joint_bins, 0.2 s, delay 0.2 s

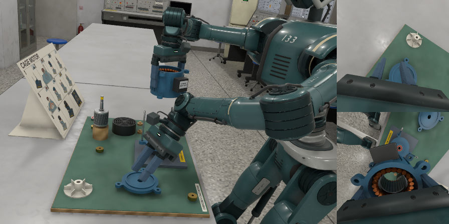R joints 89 30 -78 102 -88 101 -55, 437 -92 254, 0 0 -100, 79 62 0, 104. L joints 80 45 -104 110 -141 76 100, 519 224 95, 54 22 -81, 38 -93 0, 39. Torso joints 427. Base. Camera 571 962 540, -13 -93 -35, -99 10 11

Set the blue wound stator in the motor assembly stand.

128 115 128 119 125 128 77 209 128 128 128 128 128 128 128 89 129 128 128 128
